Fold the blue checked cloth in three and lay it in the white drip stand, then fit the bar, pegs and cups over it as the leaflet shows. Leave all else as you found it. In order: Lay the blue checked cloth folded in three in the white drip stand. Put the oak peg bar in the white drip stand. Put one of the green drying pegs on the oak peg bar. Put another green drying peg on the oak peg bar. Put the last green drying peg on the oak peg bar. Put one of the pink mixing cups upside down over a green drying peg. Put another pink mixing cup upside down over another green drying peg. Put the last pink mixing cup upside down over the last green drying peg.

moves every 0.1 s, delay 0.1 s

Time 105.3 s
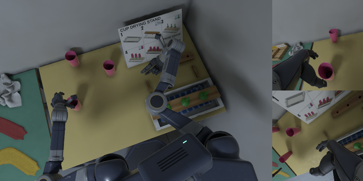C572 R508770366420535451522593530068t515505625i524588625m506588626r490540566l478539560e522725308 L398798331516597517571500429088t515504624i523402625m506402625r490460566l479461559e406748224

R480489522483512513500
R483491518486511511500
R487493512489509508500
R492495508492506506500
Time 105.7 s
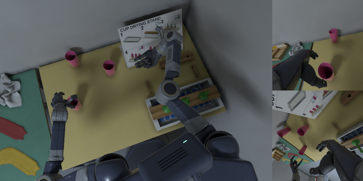C572 R498764377409507460506600503068t515505625i524588625m506588626r490540566l478539560e533722319 L398798331516597517571500429088t515504624i523402625m506402625r490460566l479461559e406748224

R496498504496503504500
hold
hold
hold
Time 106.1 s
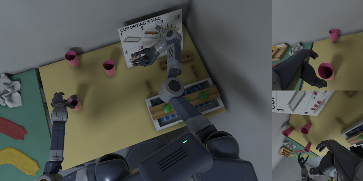C572 R495763380406498465500600495068t515505625i524588625m506588626r490540566l478539560e536723321 L398798331516597517571500429088t515504624i523402625m506402625r490460566l479461559e406748223

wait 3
R502499498
hold
hold
L502512500
